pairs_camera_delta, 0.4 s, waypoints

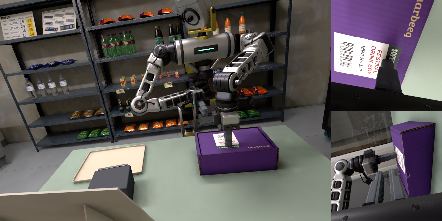R 165 4 836, 9 43 -90, 15 89 43, 12. L 210 108 663, 15 93 34, -6 35 -93, 0. Base. Camera 457, -15 -92 -35

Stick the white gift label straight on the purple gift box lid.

R: position x=+0 y=+0 z=+0 | L: position x=-1 y=-9 z=-4 | base forward=+0 left=+0 turn_left=+0.0
